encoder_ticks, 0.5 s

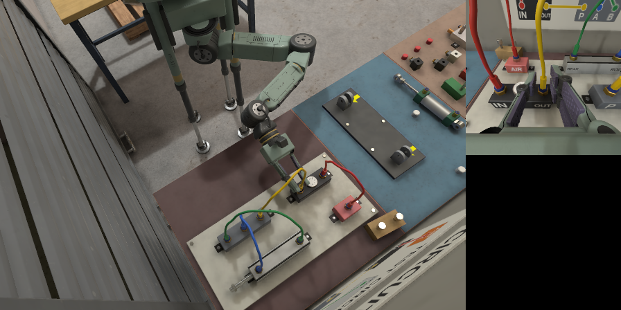R joints -67 88 79 122 152 73 -73, 857 98 93, 92 21 -33, 23 -97 2, 26. Torso joints 543. Base. Camera 1121 -121 960, -44 7 -90, 33 94 -9
1288,3051,2948,3434,3780,2880,1212,26,543,0,0,2048

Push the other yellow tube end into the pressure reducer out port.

1279,3058,2932,3459,3757,2902,1213,27,544,0,0,2048
